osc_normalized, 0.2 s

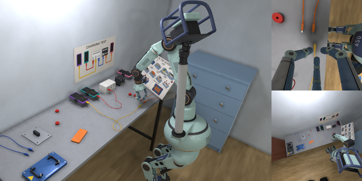R 313 -6 82, -17 -18 -97, -87 48 6, 24, tips 0 -20 146, 17 10 146, -17 10 146. Base. Camera -422 1357 1072, 43 -74 -51, -82 -56 11

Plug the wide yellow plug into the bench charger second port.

[-0.014, 0.013, -0.044, -0.021, 0.008, 0.462, 0.66, 0.000, 0.000, 0.000, 0.000, 0.000, 0.000, 0.000, 0.000, 0.000, 0.000, 0.000, 0.000]
